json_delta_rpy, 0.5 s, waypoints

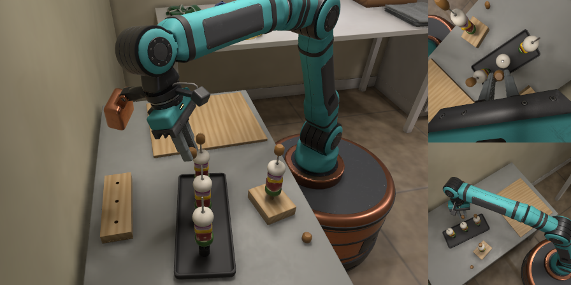R 501 616 209, -30 5 -95, 21 98 -1, 21. Camera 397 1142 660, 8 -78 -63, -100 -9 0

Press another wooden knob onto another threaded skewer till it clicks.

{"arm": {"position": {"x": -9.4, "y": 14.7, "z": 6.0}, "rotation": {"roll": 0.5, "pitch": 0.0, "yaw": 0.1}, "grip": 0.11}}
